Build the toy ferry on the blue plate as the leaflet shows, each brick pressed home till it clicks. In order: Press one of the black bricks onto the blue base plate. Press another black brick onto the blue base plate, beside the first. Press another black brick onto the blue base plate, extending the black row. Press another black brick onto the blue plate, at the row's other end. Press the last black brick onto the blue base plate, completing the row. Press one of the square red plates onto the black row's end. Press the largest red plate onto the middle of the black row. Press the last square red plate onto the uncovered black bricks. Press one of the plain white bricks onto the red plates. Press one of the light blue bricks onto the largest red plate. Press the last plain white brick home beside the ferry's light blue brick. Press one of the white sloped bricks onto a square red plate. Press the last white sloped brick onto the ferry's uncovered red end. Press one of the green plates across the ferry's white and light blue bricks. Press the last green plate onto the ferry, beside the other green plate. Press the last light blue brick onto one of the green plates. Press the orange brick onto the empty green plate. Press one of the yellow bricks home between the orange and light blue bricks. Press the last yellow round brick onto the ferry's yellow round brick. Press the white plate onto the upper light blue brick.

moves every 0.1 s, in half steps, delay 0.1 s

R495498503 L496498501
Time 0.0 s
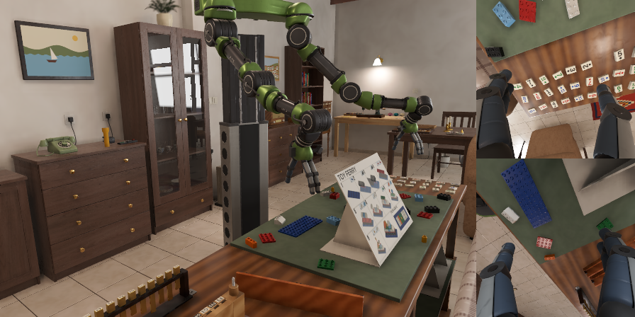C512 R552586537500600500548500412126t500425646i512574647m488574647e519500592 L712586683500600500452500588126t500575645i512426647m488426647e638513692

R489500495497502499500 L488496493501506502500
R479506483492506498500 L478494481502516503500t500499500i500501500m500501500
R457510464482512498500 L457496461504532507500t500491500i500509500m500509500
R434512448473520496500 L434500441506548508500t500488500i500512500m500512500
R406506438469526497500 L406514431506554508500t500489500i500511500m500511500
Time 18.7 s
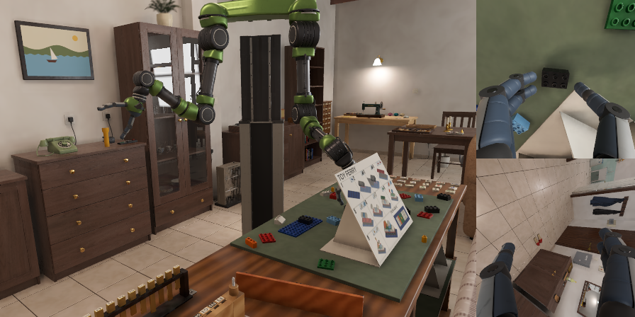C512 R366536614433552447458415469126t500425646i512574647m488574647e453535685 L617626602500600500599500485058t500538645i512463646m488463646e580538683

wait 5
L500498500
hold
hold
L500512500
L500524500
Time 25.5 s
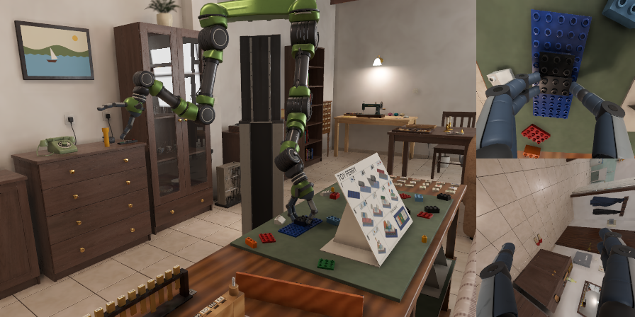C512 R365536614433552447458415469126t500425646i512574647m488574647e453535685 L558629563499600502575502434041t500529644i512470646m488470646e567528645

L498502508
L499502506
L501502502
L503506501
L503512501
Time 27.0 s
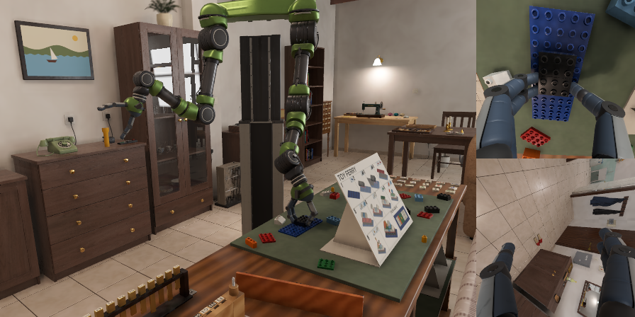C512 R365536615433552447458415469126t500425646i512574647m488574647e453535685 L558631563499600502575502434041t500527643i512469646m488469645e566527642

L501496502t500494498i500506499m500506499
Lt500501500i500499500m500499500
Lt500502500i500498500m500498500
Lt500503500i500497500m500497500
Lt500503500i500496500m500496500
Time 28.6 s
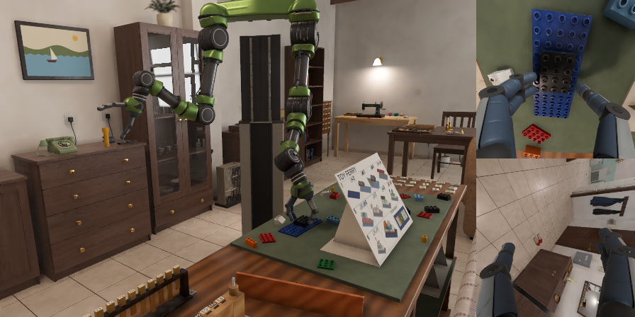C512 R365536614433552447458415469126t500425646i512574647m488574647e453535685 L558627563499600502576502435058t500539645i512463646m488463647e568529647

L556482525495438521500
L567488532494424523500
L572492536493416526500
L573492540493414526500
L573492540494414523500
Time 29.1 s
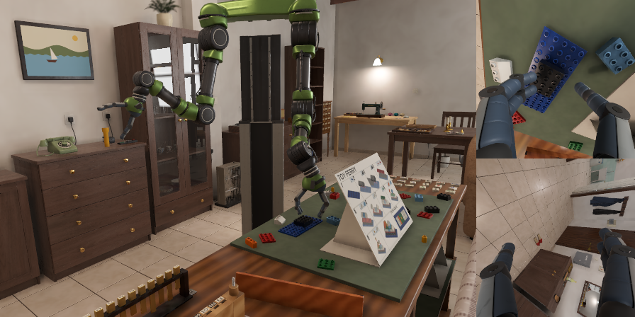C512 R366536614433552447458415469126t500425646i512574647m488574647e453535685 L569623569484598493596514478058t500539645i512463646m488463647e575534657

L572494543496414522500
L571494544496414522500
L572496546497412521500
L572494546496412519500
L572494546498412518500
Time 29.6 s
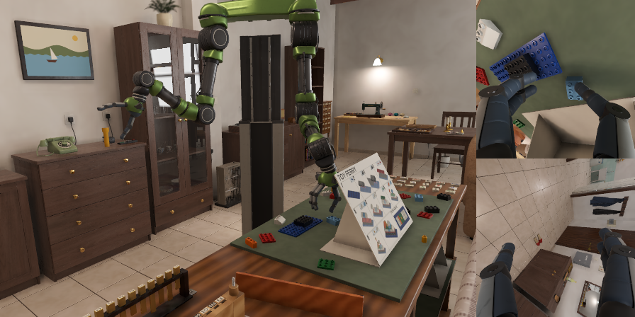C512 R366536614433552447458415469126t500425646i512574647m488574647e453535685 L585622578477594476587531539058t500539645i512463646m488463647e580536667

L572496546498414518500
L572494546499414517500
L572496546499414517500
L570496547499412517500
L569496545499414517500
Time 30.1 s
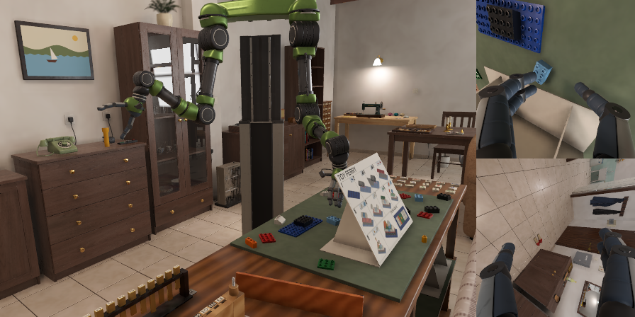C512 R366536614433552447458415469126t500425646i512574647m488574647e453535685 L600621587485591462541541582058t500539645i512463646m488463647e582537675

L567496542500418514500
L561496536501426512500
L553498532499434510500
L548498528499440510500
L548498528499442510500
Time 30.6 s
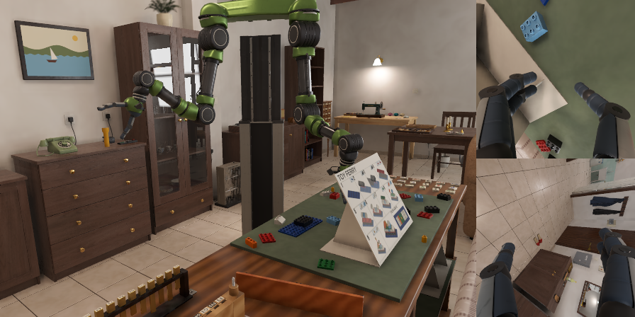C512 R366536614433552447458415469126t500425646i512574647m488574647e453535685 L613620595499590457486543589058t500539645i512463646m488463647e582538679

L551498526499438510500
L554498526501434512500
L559500528499426513500
L564500527499422513500
L568500526499416513500
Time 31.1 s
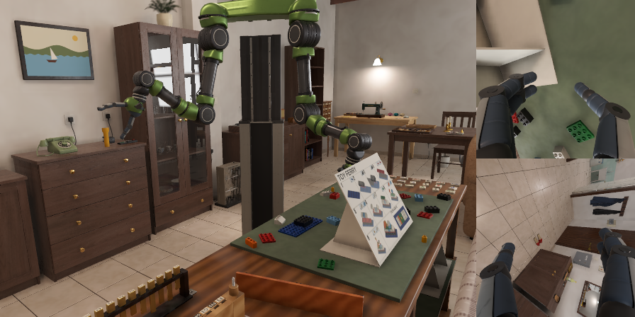C512 R366536614433552447458415469126t500425646i512574647m488574647e453535685 L624620599511591459447540575058t500539645i512463646m488463647e583538679

L569500524500414514500
L569500521498414516500
L566500519498416516500
L561500515498422516500
L554500512500430514500
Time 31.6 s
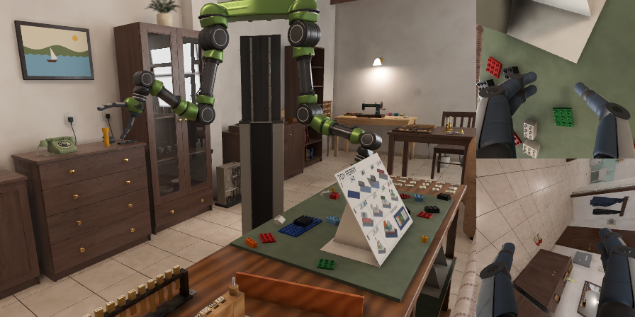C512 R366536614433552447458415469126t500425646i512574647m488574647e453535685 L640620605525592471408532522058t500539645i512463646m488463647e587537677

L546500508499442513500
L539500505499450510500
L532500505498454508500
L533500502498454508500
L536498500499450510500
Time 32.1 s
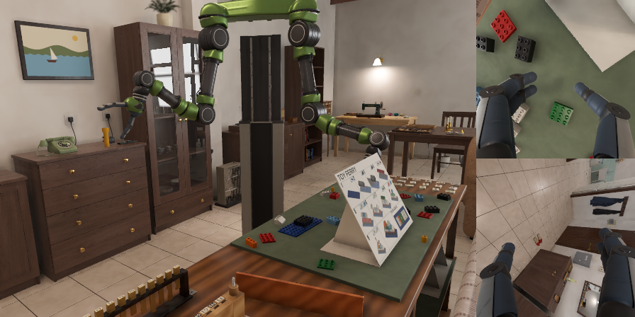C512 R366536614433552447458415469126t500425646i512574647m488574647e453535685 L649621606526595481404523482058t500539645i512463646m488463647e591537675

L542500498499444513500
L547500495498434516500
L553500489498424518500
L555502485499418520500
L553502482499420520500
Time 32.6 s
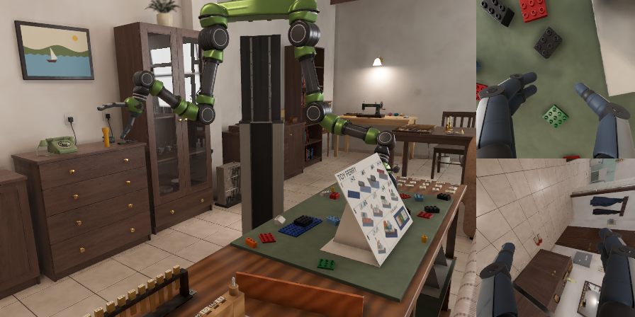C512 R366536614433552447458415469126t500425646i512574647m488574647e453535685 L659621605522597493421513440058t500539645i512463646m488463647e598535670

L547502480498428518500
L539502479497436517500
L533502478498442516500
L528502477498446516500
L527504472497448514500
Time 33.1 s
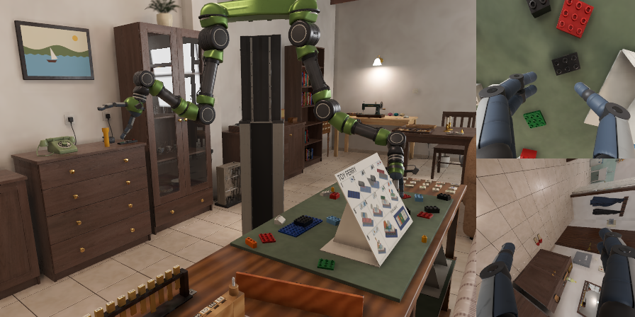C512 R366536614433552447458415469126t500425646i512574647m488574647e453535685 L668622600510600500460504409058t500539645i512463646m488463647e607531664

L526508471497450514500
L519514475498460511500
L512514482498472508500
L504512492
hold
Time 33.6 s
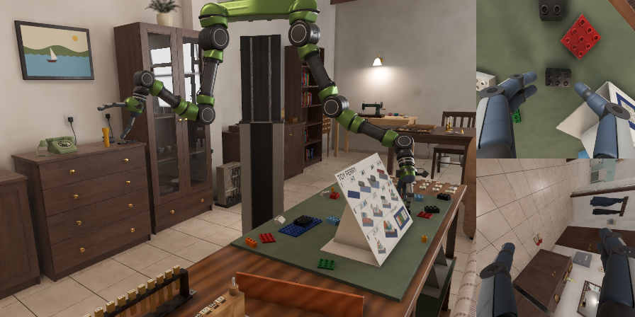C512 R366536614433552447458415469126t500425646i512574647m488574647e453535685 L672624595501600501488501401058t500539645i512463646m488463647e613528659

L500500500
hold
hold
hold
hold
L497512502500498500500
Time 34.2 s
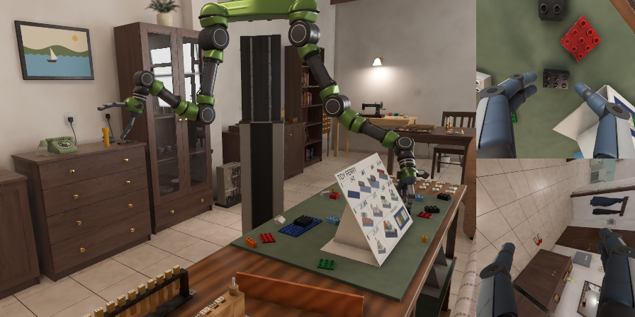C512 R366536614433552447458415469126t500425646i512574647m488574647e453535685 L672625594500600500490500401058t500539645i512463646m488463647e614527658

L496524501
L496532501
L497530499
L498520501
hold
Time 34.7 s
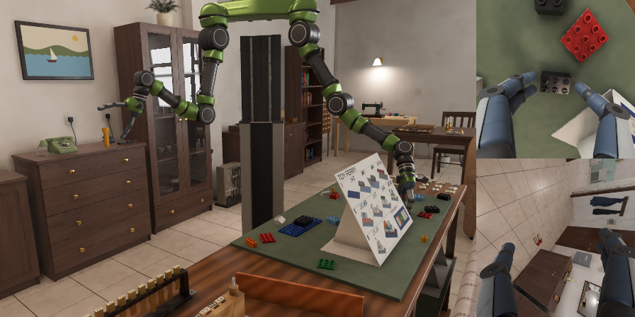C512 R366536614433552447458415469126t500425646i512574647m488574647e453535685 L671631594500600501491501400058t500539645i512463646m488463647e618524655

hold
Lt500496500i500504501m500504500
Lt500495500m500505499
Lt500495500i500505500m500505500
Lt500495500i500505500m500505500
Lt500495500i500505500m500505500
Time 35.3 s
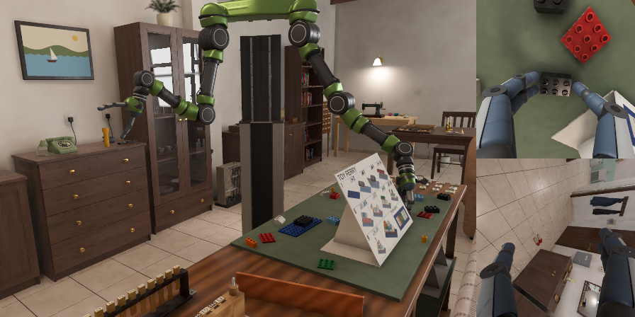C512 R366536614433552447458415469126t500425646i512574647m488574647e453535685 L671631594500600500491500400050t500534645i512467647m488467646e618524655

Lt500495500i500505500m500505500
Lt500501500i500501500m500501500
Lt500491498i500507499m500507499
Lt500480494i500515496m500515496
Lt500472490i500521494m500521494
hold
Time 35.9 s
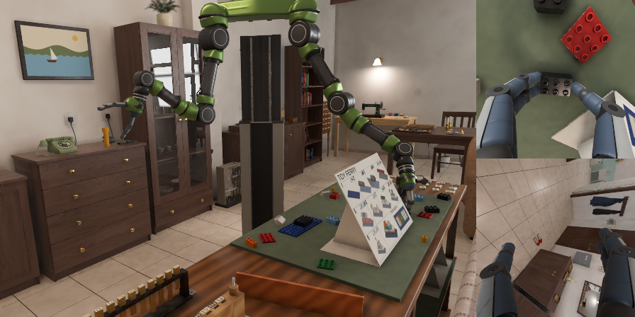C512 R366536614433552447458415469126t500425646i512574647m488574647e453535685 L671631594500600500491500400043t500530645i512470647m488470647e618524655

Li500522493m500522493
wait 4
L499496503
hold
hold
L497498502
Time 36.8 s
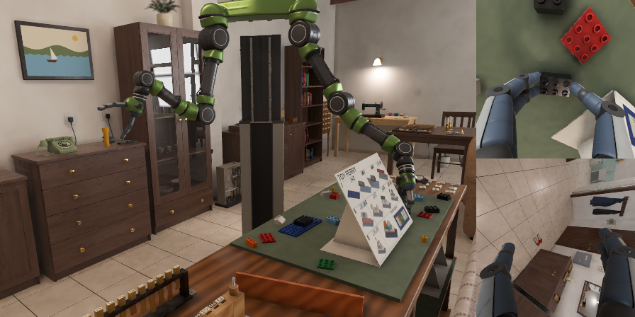C512 R366536614433552447458415469126t500425646i512574647m488574647e453535685 L671631594500600500491500400041t500529644i512471647m488471646e618525655

hold
hold
L499486503
L500470500499502498500
L498444487498512497500
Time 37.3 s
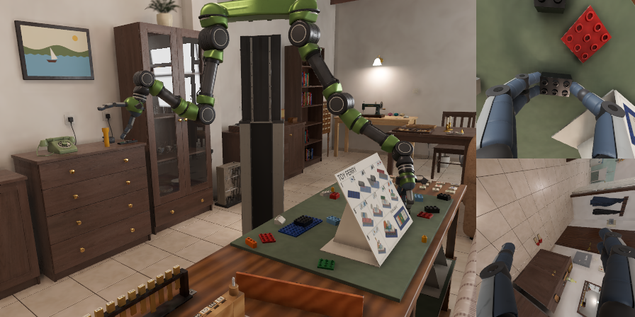C512 R366536614433552447458415469126t500425646i512574647m488574647e453535685 L671630594500600500491500400041t500529644i512471647m488471646e616526656

L493424471499524496500
L488406453498538494500
L479398444499546491500
L475400442498550489500
L472408447498548489500
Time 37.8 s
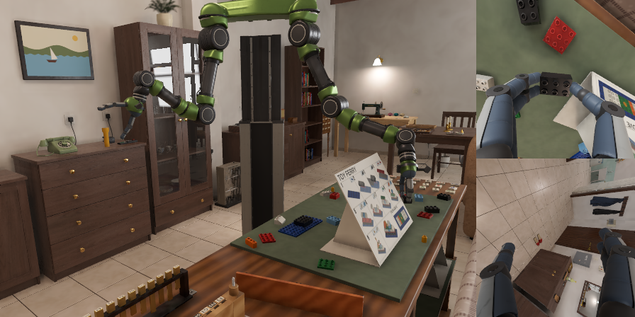C512 R366536614433552447458415469126t500425646i512574647m488574647e453535685 L669613586505600499469500405041t500529644i512471647m488471646e610529657

L469416453499544491500
L465422456499540491500
L458420456499542491500
L448418455499544491500
L437412453499550491500
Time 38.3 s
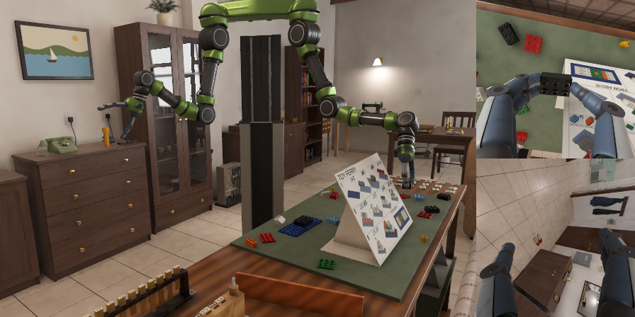C512 R366536614433552447458415469126t500425646i512574647m488574647e453535685 L663597576511599495443503418041t500529644i512471647m488471646e607529656

L426408454501552490500
L416406453501554490500
L408408456499556488500
L404412461499554491500
L400418466499552491500
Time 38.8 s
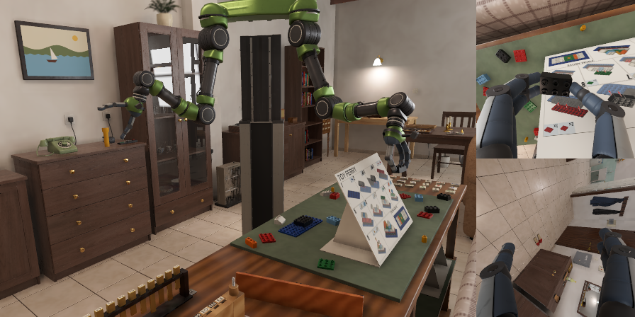C512 R366536614433552447458415469126t500425646i512574647m488574647e453535685 L645576565517598489414509449041t500529644i512471647m488471646e602529651

L402428472500546493500
L403438478501542494500
L410450484501536494500
L413460489502534496500
L411472492504534495500
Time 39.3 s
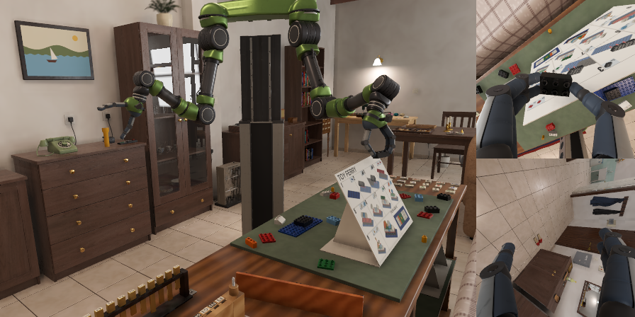C512 R366536614433552447458415469126t500425646i512574647m488574647e453535685 L624562559518597483403515479041t500529644i512471647m488471646e596529648

L405482494505534497500
L398498499506536498500
L394516504509536499500
L400534509510536501500
L411548511510534501500
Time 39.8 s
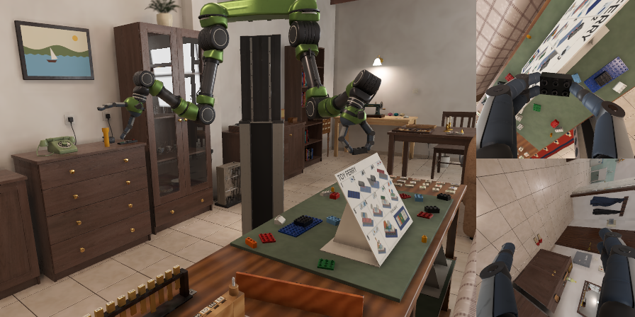C512 R366536614433552447458415469126t500425646i512574647m488574647e453535685 L603561558516597483402518506041t500529644i512471647m488471646e589529647

L425560517510532501500
L436570519512530499500
L444578521513530501500
L450582522511528502500
L453584524512528504500
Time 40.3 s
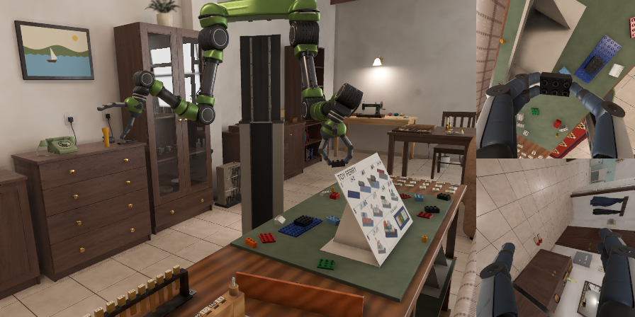C512 R366536614433552447458415469126t500425646i512574647m488574647e453535685 L587575561513598488406516530041t500529644i512471647m488471646e585530648

L456588527511526505500
L455600533511528505500
L454616538511530505500
L451626545511534505500
L453628548509534506500
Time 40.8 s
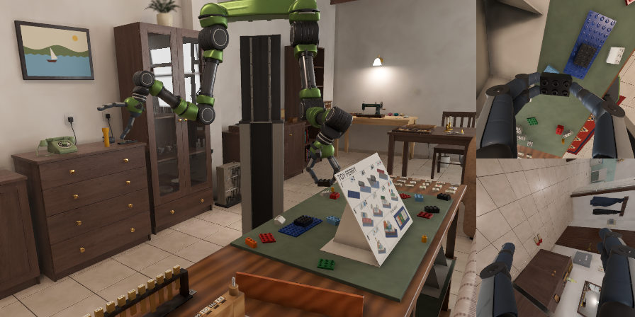C512 R366536614433552447458415469126t500425646i512574647m488574647e453535685 L577597568508599494414510550041t500529644i512471647m488471646e582530648

L456620546506530508500
L463604542503524508500
L473578528502516506500
L482554517501510504500
L492528506
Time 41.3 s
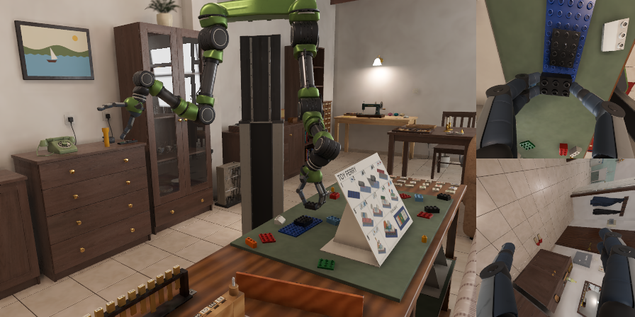C512 R366536614433552447458415469126t500425646i512574647m488574647e453535685 L569619576503600497424504565041t500529644i512471647m488471646e580530646

L497512502
hold
hold
Lt500476492i500523493m500523493
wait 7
L504498502
hold
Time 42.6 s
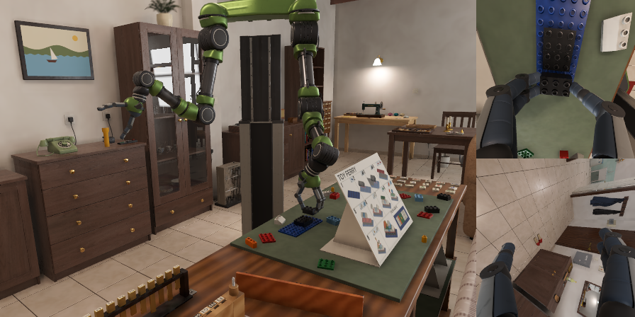C512 R366536614433552447458415469126t500425646i512574647m488574647e453535685 L568622576502600497426504567041t500529644i512471647m488471646e580529644

hold
hold
L503506501
L506514501502500499500
L507522500
L506526501
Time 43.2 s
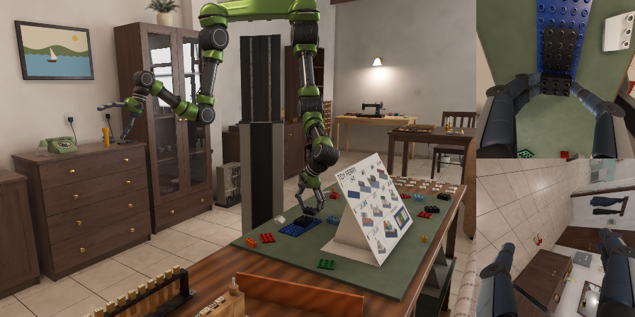C512 R366536614433552447458415469126t500425646i512574647m488574647e453535685 L569624576503600498426503567041t500529644i512471647m488471646e580528642

L500522500
L497518502
L497512499
L500508500
L500504500
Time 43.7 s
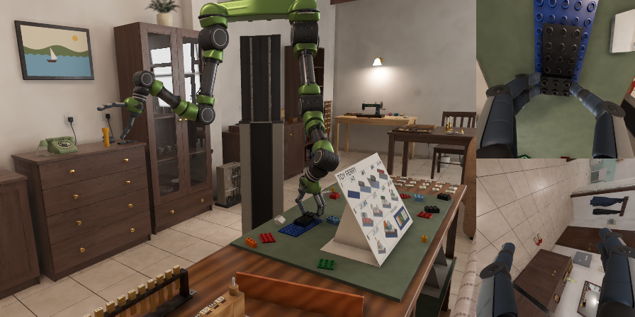C512 R366536614433552447458415469126t500425646i512574647m488574647e453535685 L568628576503600498426503567041t500529644i512471647m488471646e580525638

L498502501
L498500504
L496500505
L499502506
hold
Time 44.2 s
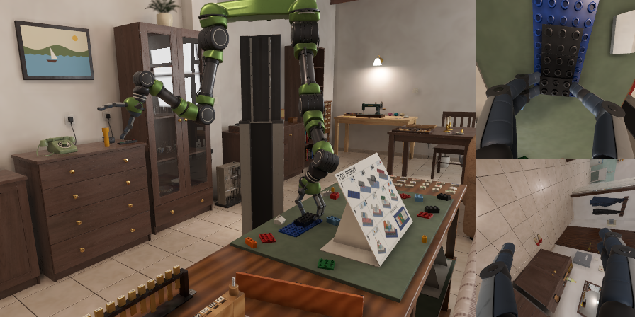C512 R366536614433552447458415469126t500425646i512574647m488574647e453535685 L568629576503600498426503567041t500529644i512471647m488471646e580525638

L504506502
L503512505
L503516505
L503522505
L503526505501500502500
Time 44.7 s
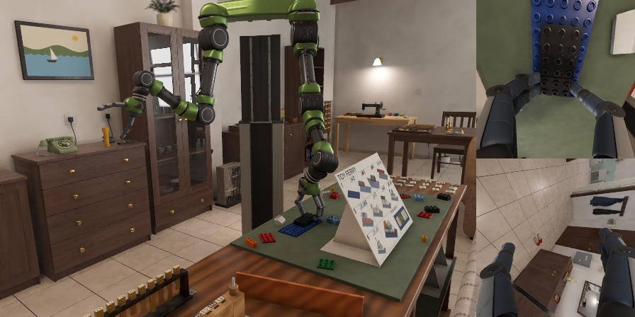C512 R365536615433552447458415469126t500425646i512574647m488574647e453535685 L568630576503600498426504567041t500529644i512471646m488471646e580524635

L503526505t500474491i500521494m500521494
L502526506
hold
hold
hold
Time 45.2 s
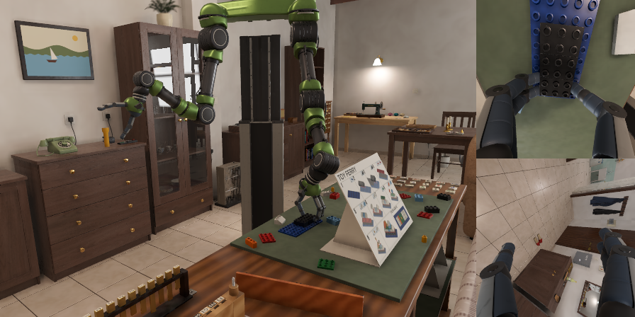C512 R365536615433552447458415469126t500425646i512574647m488574647e453535685 L568631576502600498426502567041t500529643i512471646m488471646e580521631

L503510505
L503498505t500480495i500516497m500516497
L502496503t500493499i500506499m500506499
L502498503t500501500i500499500m500499500
Lt500502500i500498500m500498500
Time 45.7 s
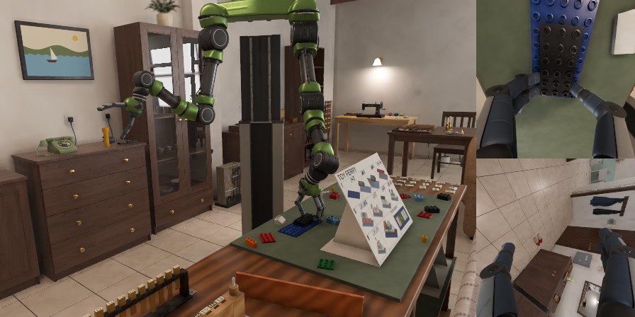C512 R365536614433552447458415468126t500425646i512574647m488574647e453536685 L568630576502600499426502567042t500530644i512471646m488471646e580524636

Lt500502500i500497500m500497500
Lt500503500i500496500m500496500
Lt500506501i500494500m500494500
hold
hold
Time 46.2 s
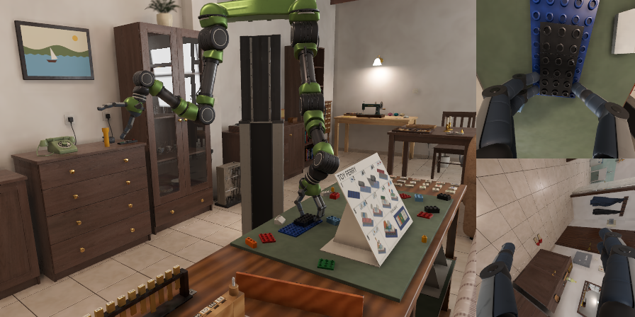C512 R366536614433552447458415469126t500425646i512574647m488574647e453535685 L568630576502600498426503567053t500536644i512465646m488465646e580524636

hold
Lt500501501
Lm500499501
L502496503
L501486502
L505472504
L522452507500492500500
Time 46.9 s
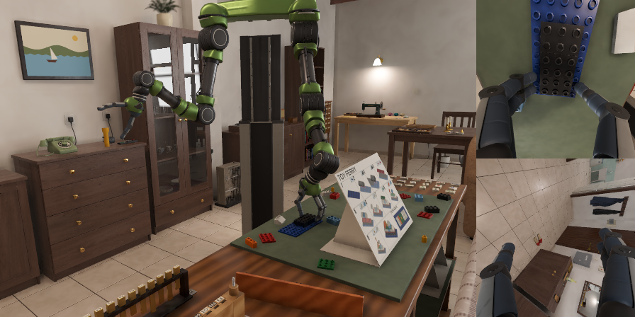C512 R366536614433552447458415469126t500425646i512574647m488574647e453535685 L568629576502600498426503567059t500539646i512463646m488462647e580525638

L546436518501482502500
L575424529499468503500
L598418542501460504500
L613414550499454503500
L616414555498452501500
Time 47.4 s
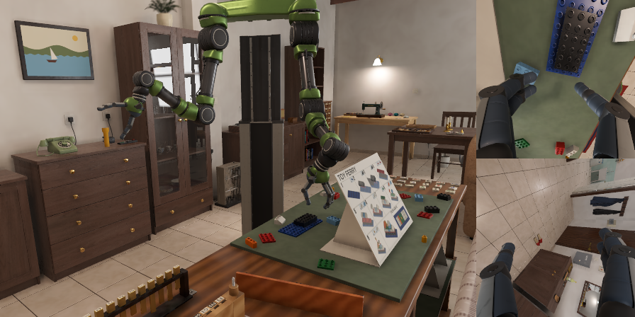C512 R366536614433552447458415469126t500425646i512574647m488574647e453535685 L581615581500600498415501552059t500539646i512463646m488462647e585533656

L616418557497450499500
L614422558496450498500
L611426558496450498500
L607430556495450496500
L597442551498454497500
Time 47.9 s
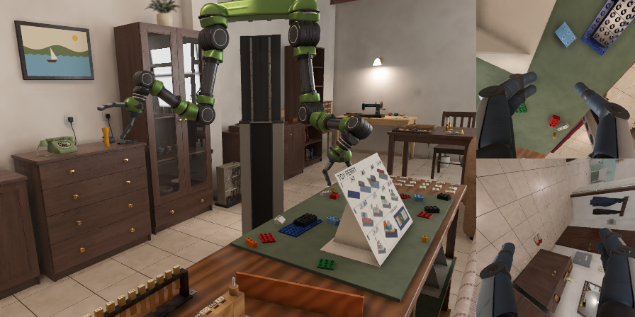C512 R366536614433552447458415469126t500425646i512574647m488574647e453535685 L605598592501600496402502519059t500539646i512463646m488462647e586537671

L587452543499458496500
L579462536502460496500
L579468531502460496500
L583474531502458496500
L588478530504456495500
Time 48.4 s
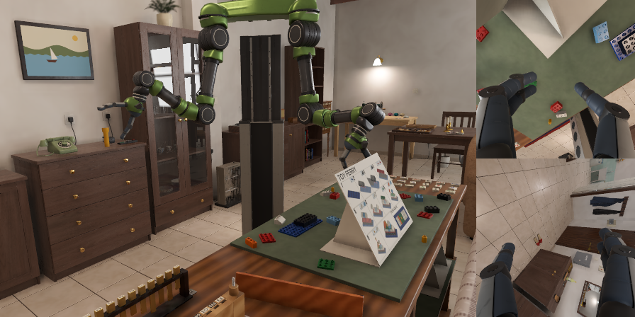C512 R366536614433552447458415469126t500425646i512574647m488574647e453535685 L623588600505600496401504487059t500539646i512463646m488462647e588537674

L598482531505452497500
L605484531508450497500
L604488526506450498500
L597490522506452498500
L585492520506458498500
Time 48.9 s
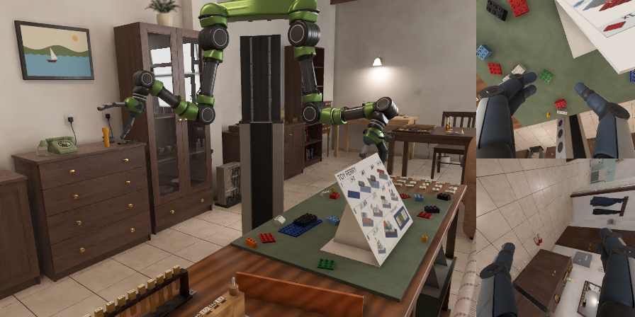C512 R366536614433552447458415469126t500425646i512574647m488574647e453535685 L644585606506600502412507453059t500539646i512463646m488462647e594536671

L580494519506460498500
L587496519504456499500
L602496519504448499500
L623494521504438499500
L638494523504432499500
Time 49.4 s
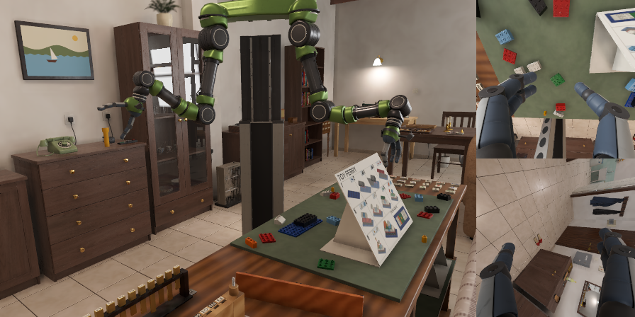C512 R366536614433552447458415469126t500425646i512574647m488574647e453535685 L664584610504600508433509427059t500539646i512463646m488462647e605533668

L648494526503426501500
L650494527501424502500
L650494527499422503500
L650492527498422501500
L650490530496422501500
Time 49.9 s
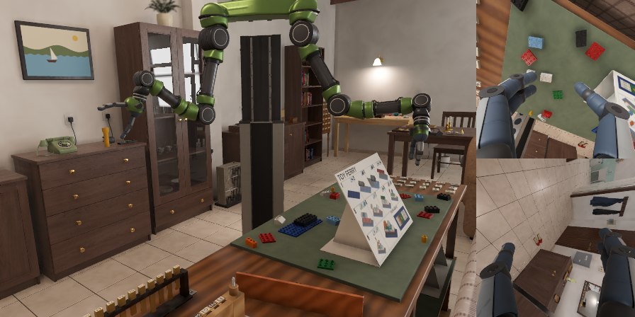C512 R366536614433552447458415469126t500425646i512574647m488574647e453535685 L692583615497599511475510404059t500539646i512463646m488462647e621526664

L647486532494424499500
L632486532492430498500
L614486530491438497500
L585488523492452496500
L557490517493466497500
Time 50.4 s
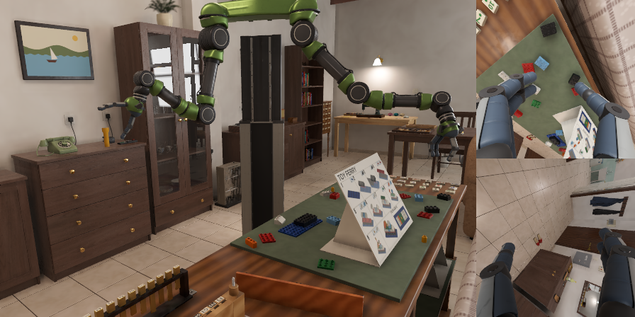C512 R366536614433552447458415469126t500425646i512574647m488574647e453535685 L724581621491600503533505406059t500539646i512463646m488462647e643510664

L531492510
hold
hold
hold
hold
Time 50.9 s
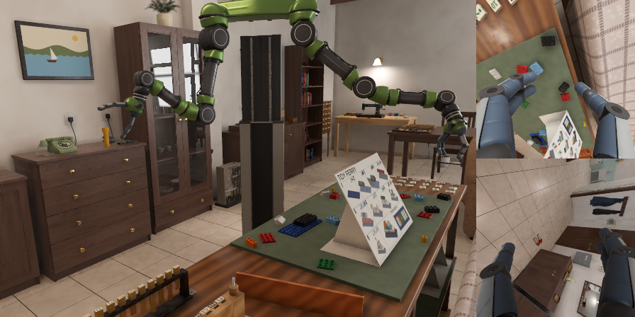C512 R366536614433552447458415469126t500425646i512574647m488574647e453535685 L730580622492600500543503410059t500539646i512463646m488462647e646507664

hold
L497498502
L494498502
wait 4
R498502504 L499500503
R498512504e499514498 L499508503e499514498
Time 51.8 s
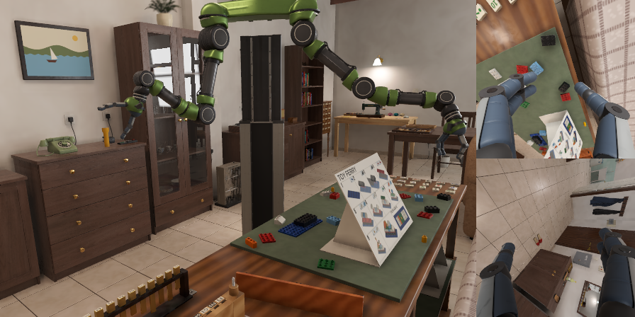C512 R366536614433552447458415469126t500425646i512574647m488574647e453535685 L729580622492600500543503410059t500539646i512463646m488462647e646508664

R498526504e499528498 L499522503e497530499
R498542501e499544498 L497538502e497548499
R498552501e500550500 L498552501e499552498
R498564501e504556502 L498564501e502552499
R498566504e505556504 L498564501e502552499
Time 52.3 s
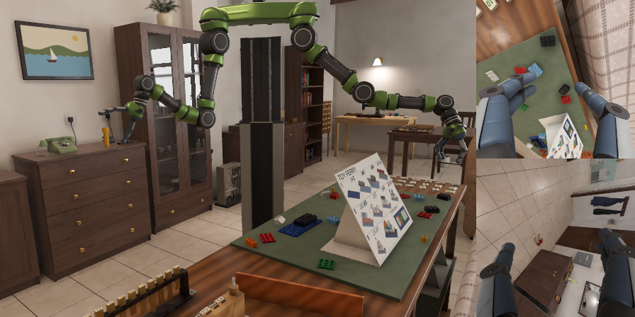C512 R366543614433552447458415469126t500425646i512574647m488574647e453544685 L729588622492600500543503410059t500539646i512463646m488462647e646516664

R498562504e504554502 L499558503e500554500
R498554504e500554500 L499552503e499554498
R498556504e500554500 L499554503e500554500
R497556502e500554500 L498554501e499556498
R498554501e500554500 L498552501e497556499
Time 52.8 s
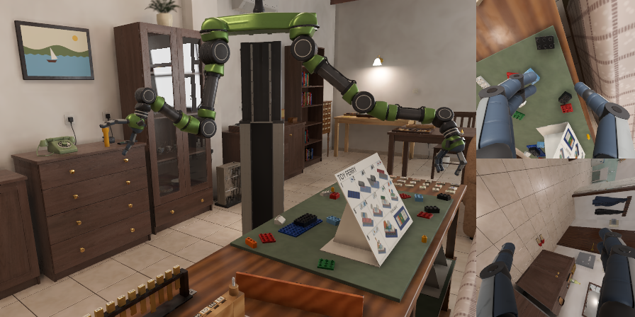C512 R366556614433552447458415469126t500425646i512574647m488574647e454556686 L730601622492600500543503410059t500539646i512463646m488462647e646527664

R498554501e500554500 L498552501e497556499
R499554503e500554500 L499552503e497556499
R498556504e500556500 L498554504e500556500
R498556504e500556500 L499552503e498556501
R497552502e499554498 L498550501e497558499
